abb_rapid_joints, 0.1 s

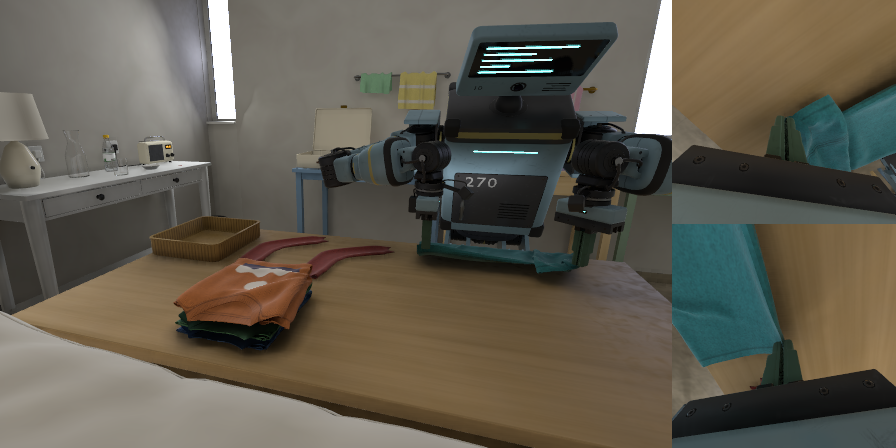R joints 108 42 -72 112 82 -101 -22, 482 -185 58, -1 0 -100, 100 -1 -1, 2. L joints 116 31 -79 99 85 -98 -159, 526 132 68, -1 0 -100, -72 -70 1, 2. Torso joints 299. Base. Camera 1385 -130 354, -92 -29 -27, -30 95 0
T_ROB_R: MoveAbsJ [108.5,42.0,-72.1,112.4,82.4,-101.2,-21.8], vmax, fine, tool0;
T_ROB_R: g_MoveTo 2.4;
T_ROB_L: MoveAbsJ [115.8,31.3,-78.8,98.9,84.6,-98.0,-159.2], vmax, fine, tool0;
T_ROB_L: g_MoveTo 1.9;
Set_torso [299.4];
Set_base [0.0,0.0,0.0];

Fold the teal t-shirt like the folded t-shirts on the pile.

T_ROB_R: MoveAbsJ [108.5,42.0,-72.1,112.3,82.4,-101.2,-21.9], vmax, fine, tool0;
T_ROB_R: g_MoveTo 3.5;
T_ROB_L: MoveAbsJ [115.8,31.2,-78.8,98.8,84.6,-98.0,-159.2], vmax, fine, tool0;
T_ROB_L: g_MoveTo 2.4;
Set_base [0.2,0.0,0.0];
